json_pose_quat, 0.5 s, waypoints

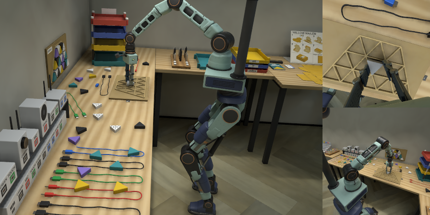R 593 -66 53, 1 0 -100, 68 -73 1, 46. Base. Camera 19 1796 788, 17 -89 -43, -97 -21 7
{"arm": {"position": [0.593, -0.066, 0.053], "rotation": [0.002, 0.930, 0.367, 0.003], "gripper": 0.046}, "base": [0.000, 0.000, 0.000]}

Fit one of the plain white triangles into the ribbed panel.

{"arm": {"position": [0.594, -0.066, 0.044], "rotation": [-0.002, 0.930, 0.367, 0.000], "gripper": 0.042}}
